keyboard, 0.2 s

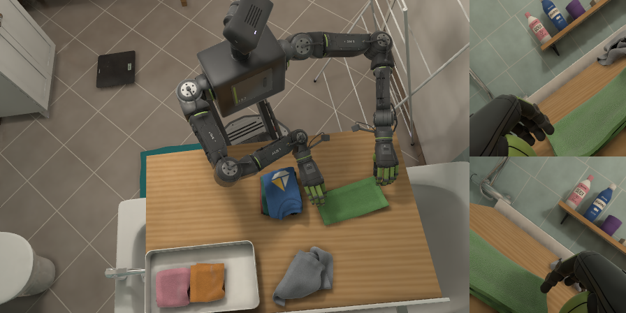R 171 1358 393, 20 86 -47, 24 -51 -83, 60, tips 15 11 124, 21 71 125, 4 102 125, -12 103 122, -28 101 104. L 391 1357 442, -4 83 -55, 0 55 84, 40, tips 15 -19 125, 21 -74 125, 4 -75 126, -12 -75 121, -27 -77 109. Base. Camera 2248, -10 92 38, 99 11 0

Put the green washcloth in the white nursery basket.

R> d3 r8 i1 q3 j1 x1 index 0 11 0 middle 0 -12 -1 ring 0 -12 0 little 0 -6 3 L> d2 r6 i1 q1 z10 thumb 0 8 0 index 0 -8 0 middle 0 -7 0 ring 0 -8 0 little 0 -6 0
